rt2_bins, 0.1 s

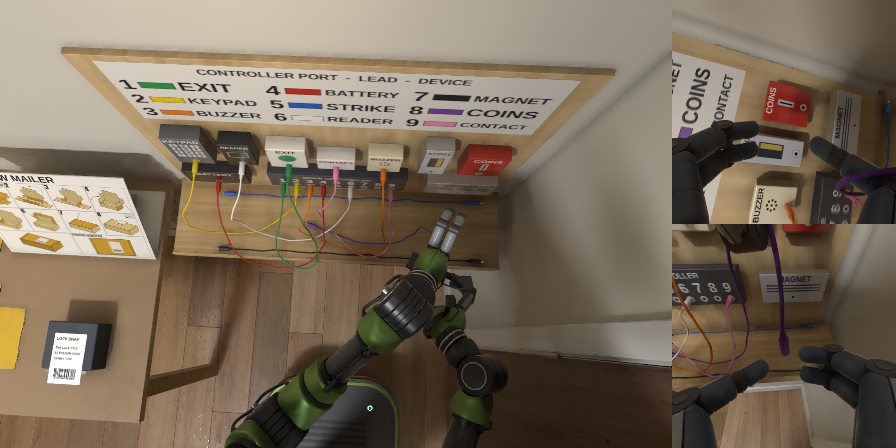R 531 -243 176, 86 -8 -50, -3 -99 10, 28, tips 0 -23 129, 12 22 130, -12 22 131. L 625 -239 328, 88 -45 -14, -20 -9 -98, 48, tips 0 33 130, 12 -32 131, -12 -32 130. Base. Camera 394 -37 1268, 22 3 -98, 5 -100 -2

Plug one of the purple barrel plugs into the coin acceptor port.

0 130 128 128 126 128 128 199 128 128 128 128 127 128 128 128 128 128 128 128 128 128 128 158 128 128 128 128 128 128 128 128 128 128 128 128
